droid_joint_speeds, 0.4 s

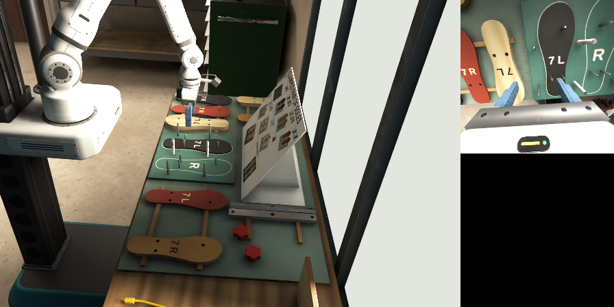R joints -21 28 131 0 21 20, 420 138 105, 0 0 -100, 0 -100 0, 80. Torso joints 536. Base. Camera 578 -1077 811, -1 82 -57, 100 5 6

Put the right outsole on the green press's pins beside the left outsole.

[-0.52, 0.15, -0.30, -0.04, 0.16, 0.54, 0.28, 0.000, 0.000, 0.000, 0.000]
